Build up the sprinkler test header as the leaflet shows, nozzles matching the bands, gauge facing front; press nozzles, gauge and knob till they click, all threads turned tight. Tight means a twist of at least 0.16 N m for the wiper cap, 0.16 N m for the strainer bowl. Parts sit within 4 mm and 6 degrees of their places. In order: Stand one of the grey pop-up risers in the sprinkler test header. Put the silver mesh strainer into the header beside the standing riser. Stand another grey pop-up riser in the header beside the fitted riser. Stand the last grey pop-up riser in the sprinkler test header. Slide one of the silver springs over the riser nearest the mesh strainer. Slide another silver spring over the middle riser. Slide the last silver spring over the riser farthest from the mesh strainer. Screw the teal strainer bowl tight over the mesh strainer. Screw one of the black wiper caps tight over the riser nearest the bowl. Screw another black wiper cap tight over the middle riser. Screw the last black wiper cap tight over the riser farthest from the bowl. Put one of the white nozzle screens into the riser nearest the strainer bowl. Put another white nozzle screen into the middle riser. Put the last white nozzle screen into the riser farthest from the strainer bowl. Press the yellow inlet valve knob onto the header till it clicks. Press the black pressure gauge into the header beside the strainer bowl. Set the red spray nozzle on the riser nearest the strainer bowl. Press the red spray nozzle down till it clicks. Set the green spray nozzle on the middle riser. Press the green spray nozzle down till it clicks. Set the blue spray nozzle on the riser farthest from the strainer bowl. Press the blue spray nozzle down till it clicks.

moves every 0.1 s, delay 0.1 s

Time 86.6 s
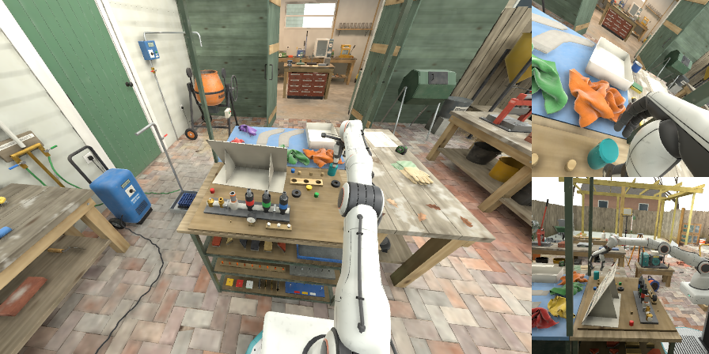C539 R604649466501600501541499591062t521525677i534608678m509608678r486557594l469556585e567591333 E506540

hold
hold
R498505499
R497512500
R498517500
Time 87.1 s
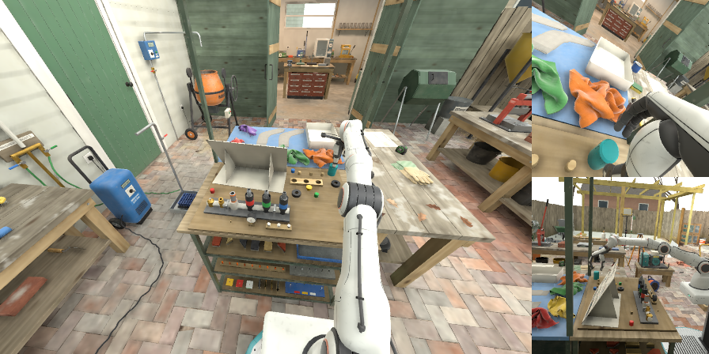C539 R604650466501600501541499591062t521525677i534608678m509608678r486557594l469556585e566591333 E506540

R500516500501500499500
R500512499
R499506499
R499502498
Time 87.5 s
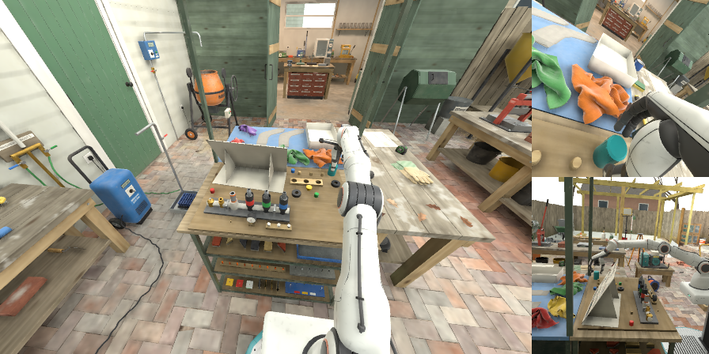C539 R603657466501600502541498591062t521525677i534608678m509608678r486557594l469556585e566590333 E506540

hold
R500498499
hold
hold
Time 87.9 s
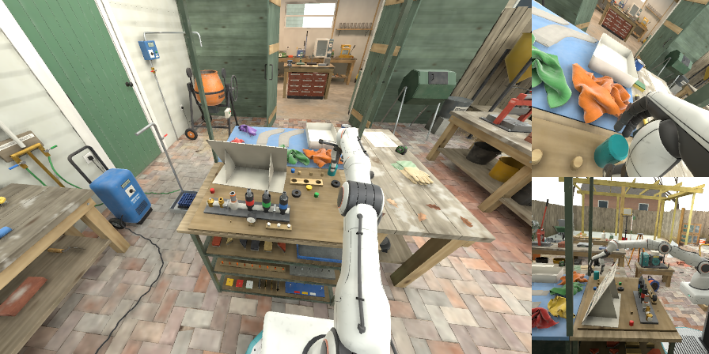C539 R603658466501600502541498591062t521525677i534608678m509608678r486557594l469556585e566590333 E506540

R500499499t500503500i500498500m500497500
R500500499t500506500i500496500m500495500
Ri500496500m500495500
Rt500505500i500496500m500495500
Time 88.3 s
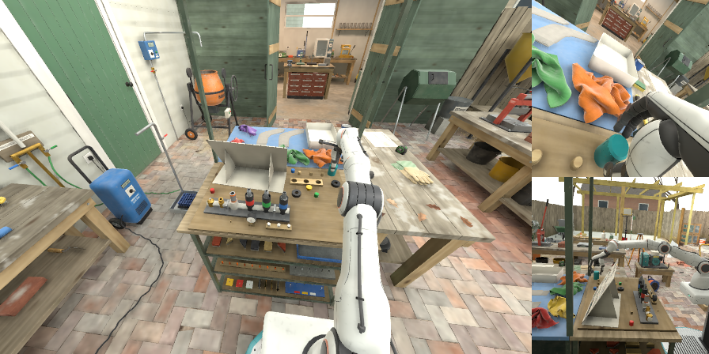C539 R603658466501600502541498591055t521529677i534605678m509604678r486557594l469556585e566590333 E506540

Rt500504500i500496500m500495500
Rt500504500i500496500m500495500
Rt500505500i500496500m500495500
Rt500505500i500496500m500495500
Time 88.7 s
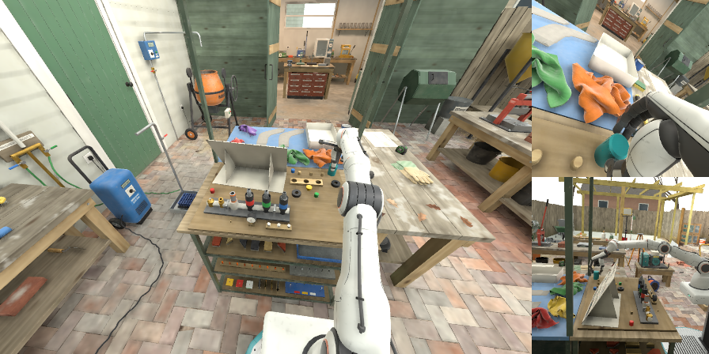C539 R603658466501600502541498591045t521533677i534600678m509598678r486557594l469556585e566590333 E506540

Rt500500499i500496501m500500499
Ri500496500m500500499
Rt500503499i499500500m500498499
R500497498t501511499i499498499m500495499r500500498l501500498
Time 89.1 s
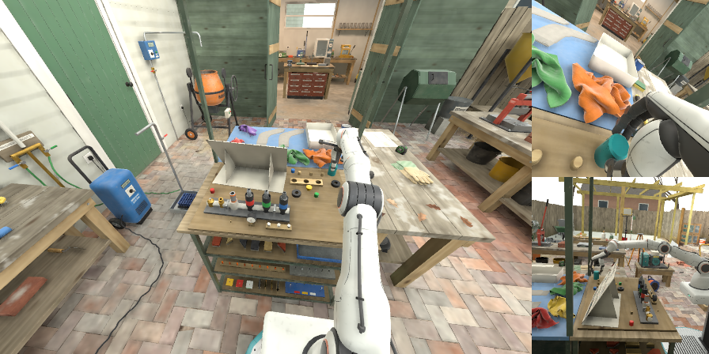C539 R603658466501600502541498591043t521533676i534596678m509598678r486557594l469556585e566590333 E506540

R499489498t501518497i499495498m500492498r500500496l501501496
R498478497t501521495i499491498m499490497r500500496
R494465493500499500500r500500496l501501496
R489456488500498500500r500500496l501501497
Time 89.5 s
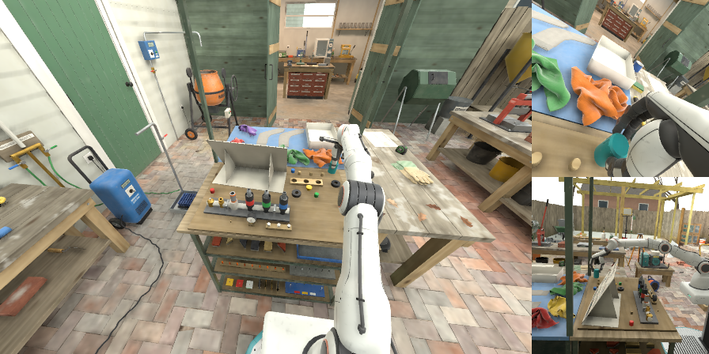C539 R603652466501600502541498591039t521536676i534597678m509597678r486557590l470557581e566589332 E506540

R482454482m500489497r500500496l501501497
R476458476500498500500t501518496r500501496l500501497
R469464471499498500500
R465468467499498500500r499501496l500501497
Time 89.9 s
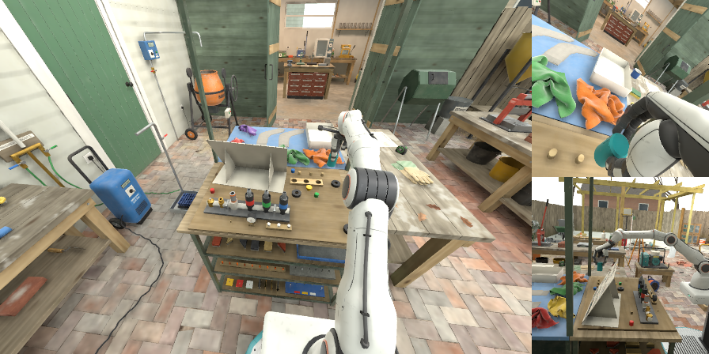C539 R594633458501600503539497592039t521536676i534597678m509597678r486557585l470558577e562572324 E506540

R462474467499497500500
R461477465499497500500r499501497l500501497
R459482465499497501500
R458484466498497501500r500502498
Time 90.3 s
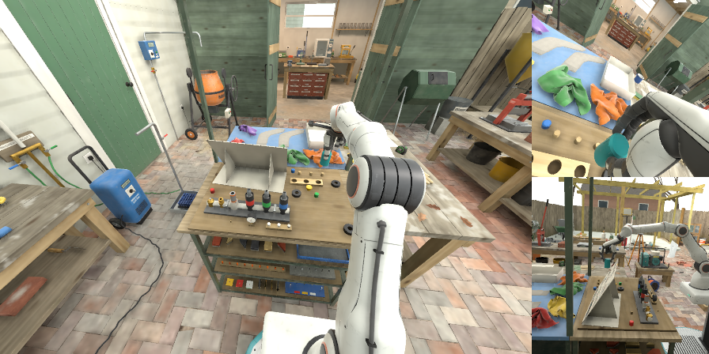C539 R578622444502600504535496593039t521536677i534597678m509597678r486558581l469559574e554553308 E506540

R456486466498497501500
R455488466499497500500
R455490466499497500500r500502499l500500499
R455491468498497501500
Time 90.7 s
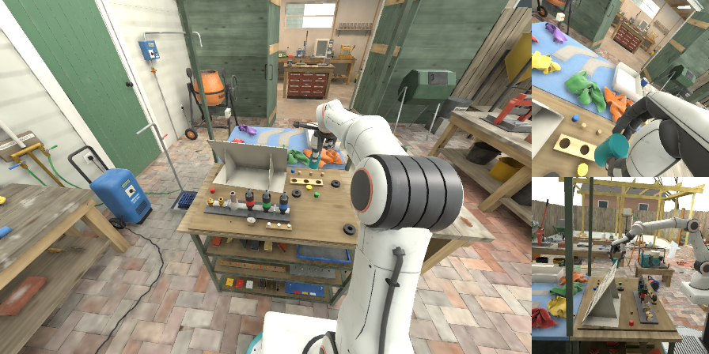C539 R559617429502600504531496595039t521536677i534597678m509597678r486560580l469559573e547542292 E506540

R454492469498496501500
R453493469498496501500
R452494470499497501500
R452495471499497501500
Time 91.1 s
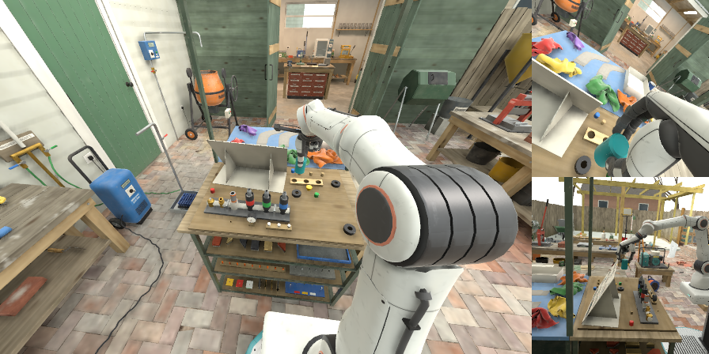C539 R539614416501600503526497596039t521536677i534597678m509597678r486561579l469559572e543536279 E506540

R451496472498496501500
R451497473498497501500
R450498475499497500500
R448498476499497501500
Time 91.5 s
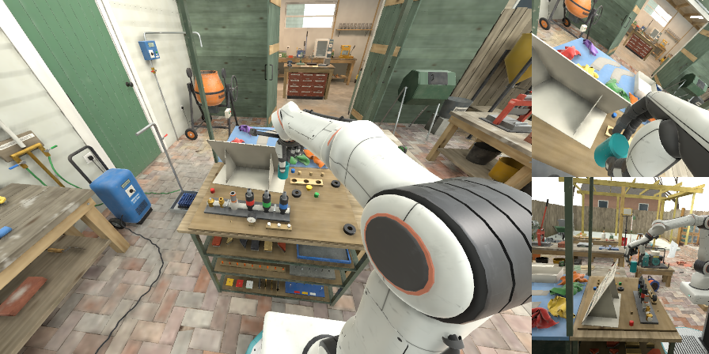C539 R518612404501600503522497597039t521536677i534597678m509597678r486561579l469559572e540534270 E506540

R449499478499497501500
R448500480499497501500
R446501483499497501500
R446503486499497501500
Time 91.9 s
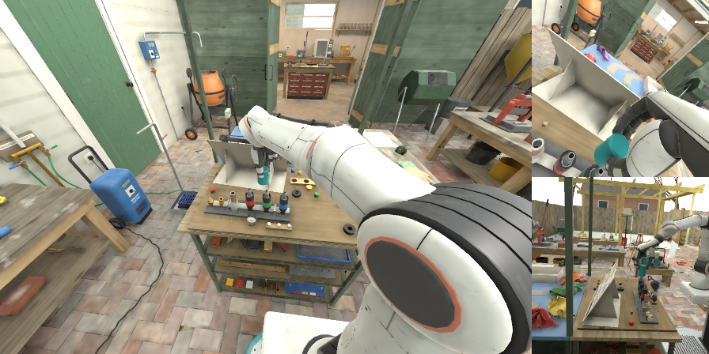C539 R495612395501600503518497598039t521536677i534597678m509597678r486561579l469559572e538534266 E506540

R446507491499497501500
R446510496499497501500
R454515503
R463520509500498501500
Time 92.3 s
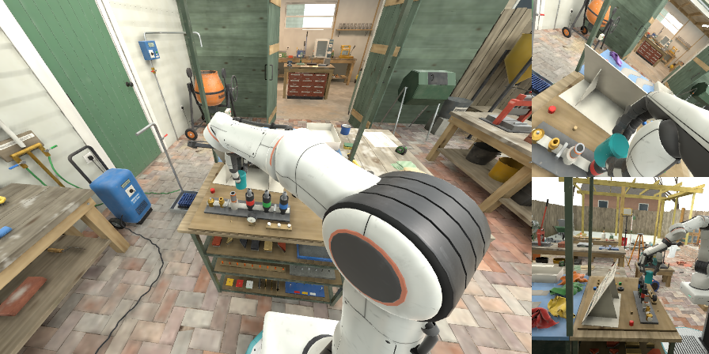C539 R472615392501600502514498599039t521536677i534597678m509597678r486561579l469559572e532535272 E506540

R477525511
R489526508
R496526504
R500524501
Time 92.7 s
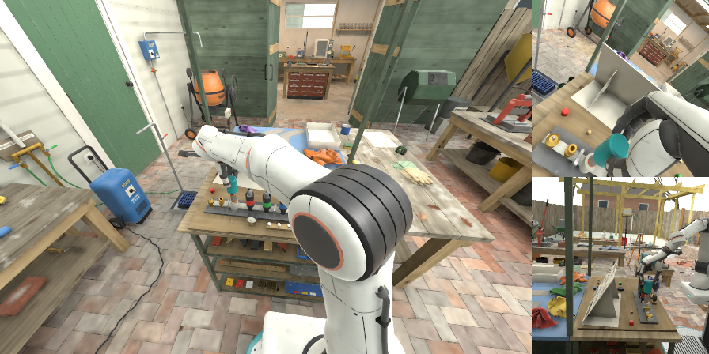C539 R462627395501600502513498599039t521536677i534597678m509597678r486561579l469559572e524539279 E506540

R502524500
R502523500
R501519499
R501512499
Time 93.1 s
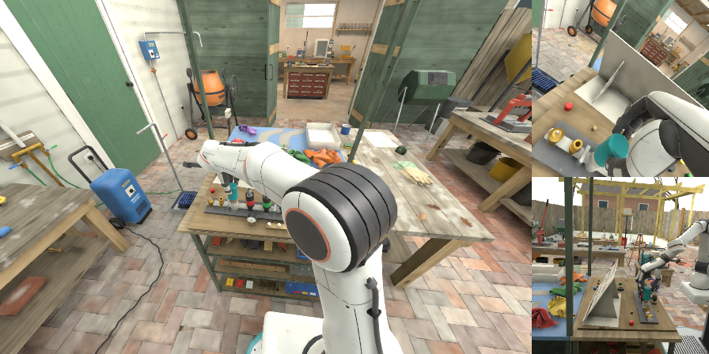C539 R462638396501600502513498599039t521536677i534597678m509597678r486561579l469559572e522540282 E506540

R501506499
R501501499
hold
hold
hold
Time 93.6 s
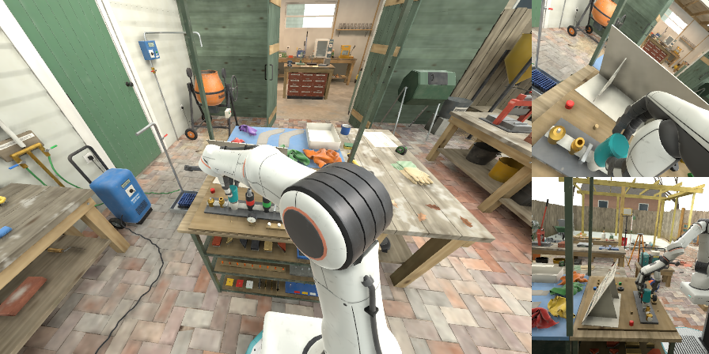C539 R462640396500600502513498599039t521536677i534597678m509597678r486561579l469559572e522541283 E506540

hold
Rt501518496m500489496
R502499499
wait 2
R501498499
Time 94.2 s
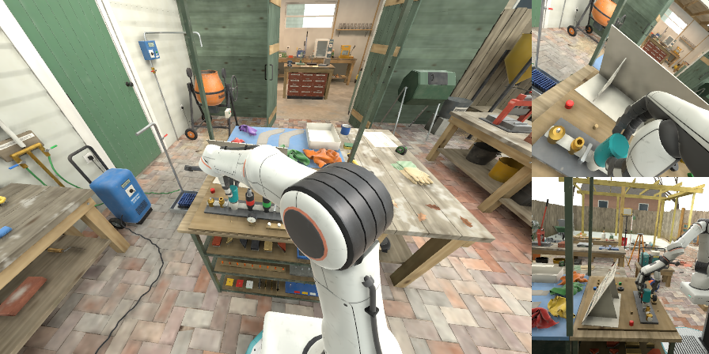C539 R463640396501600502513498599039t521536677i534596678m509597678r486561579l469559572e522541283 E506540

hold
R501499499
R500502498501499499500
R500504498
R500504498501500499500
R501503498
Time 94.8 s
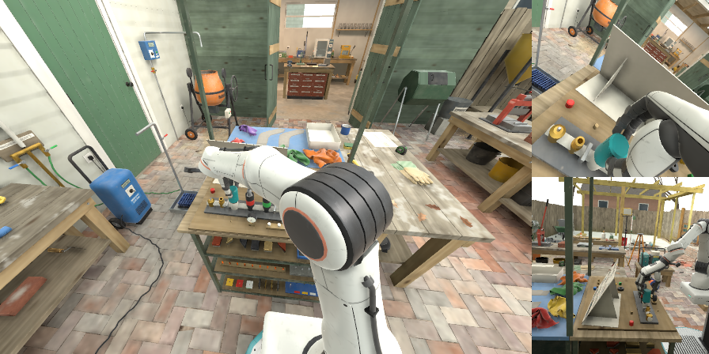C539 R463641396502600503512497599039t521536677i534596678m509597678r486561579l469559572e522541283 E506540

R501504498
R501504499
R501504499
R501502499
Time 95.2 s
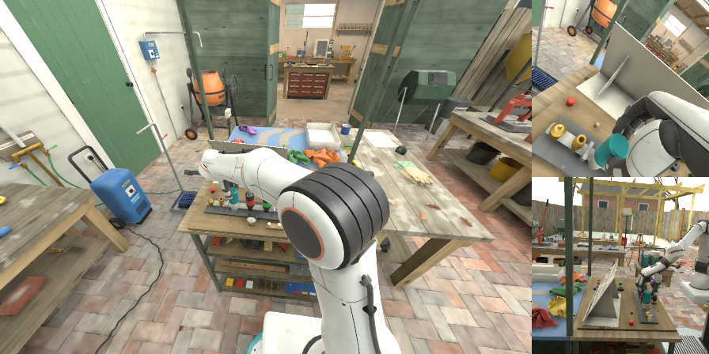C539 R462643395502600503512497599039t521536677i534596678m509597678r486561579l469559572e521541283 E506540

R501499499
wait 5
Rt500512498i499495499m500493498
R500500501t500503500i500499500m500498500
R494501511495500501500t500499500i500501500m500501500
R488502521490500502500t500499500i500502500m500502500
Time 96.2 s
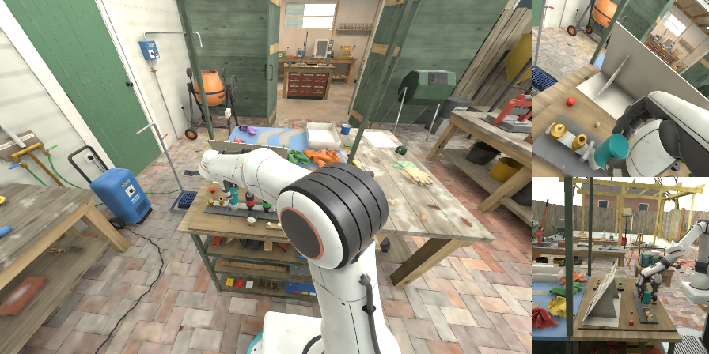C539 R462643396502600503512497599040t521535677i534596678m509596678r486561579l469559572e521541283 E506540

R488504527488500502500t502501499i500503500m500503500
R495504527488500502500t501505499i500503500m500503500
R502504525488500503500t499504499i500507500m500507500r500499502l500499502
R507504522488500503500t496503499i500507500m500507500r500500505l502496504
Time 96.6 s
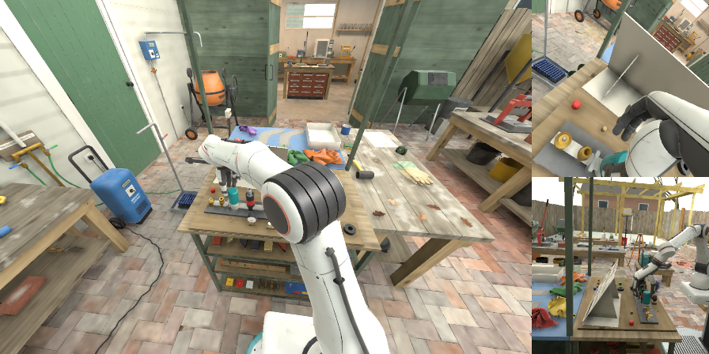C539 R458645404500599486513514598053t525525678i534599678m509599678r486561579l469559572e515550296 E506540

R512504518488499503500t494503499r500498505l501499506
R517504514489499503500t491502499r500497509l501499504
R520502508494499502500t489500499l500501505
R522501502498499501500t486497499r499501505l501498506
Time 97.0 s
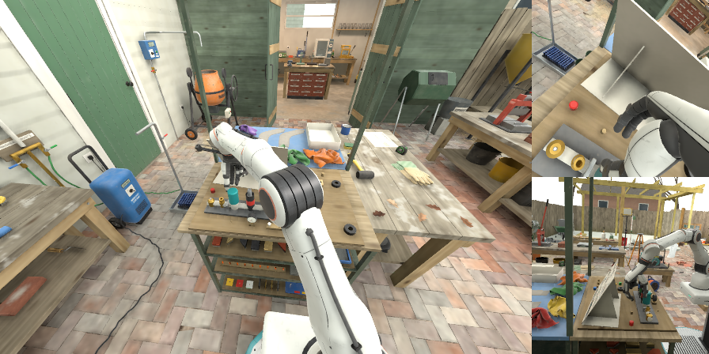C539 R460647411496595468513532594054t530530676i534606678m509606678r486559586l469557578e514560309 E506540

R520501493t488493500r500500503
R517501488t492490501r500500503l501499503
R511500483t496488501r500499502
R506499481t500489501l500500501
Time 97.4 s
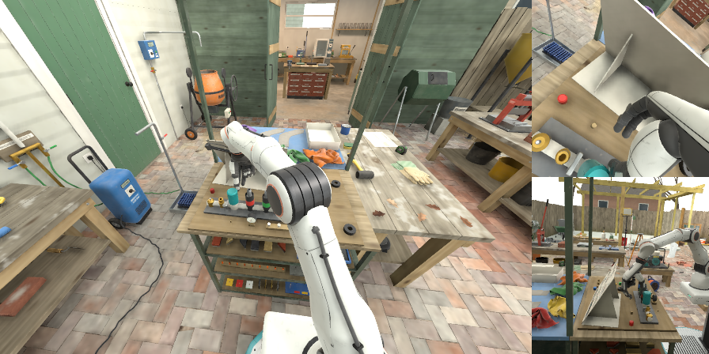C539 R468648410495594466513535593051t515533675i534606678m509606678r486558593l470555584e517557308 E506540

R500499480t503490501
R495499481t506493501
R489499484t508495501
R485499488t509498501
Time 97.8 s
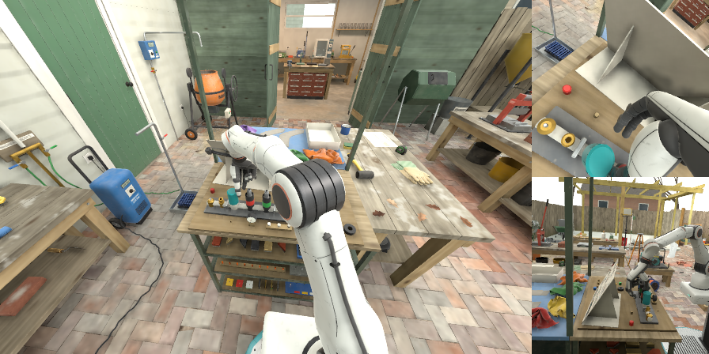C539 R469648403495594466512534593062t513523676i534606678m509606678r486558593l469555585e519552302 E506540

R482498494t510502501
R481498500t509505501
R483498506t507508500
R487498511t505510500
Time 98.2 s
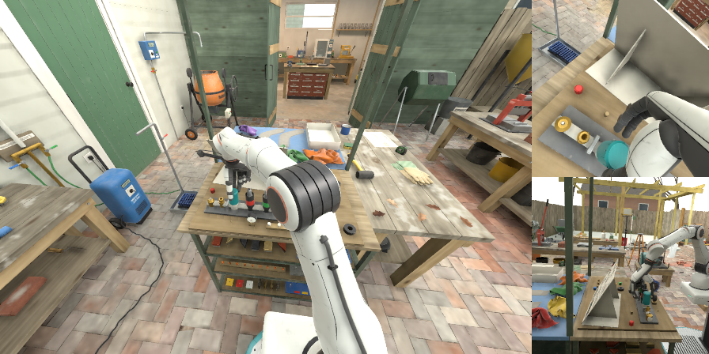C539 R462648400496594466512534593068t521517677i534606678m509606678r486558593l469555585e516553302 E506540

R492498516t502511499
R498499518t500511499
R504499518t497510499
R510499517t495508499
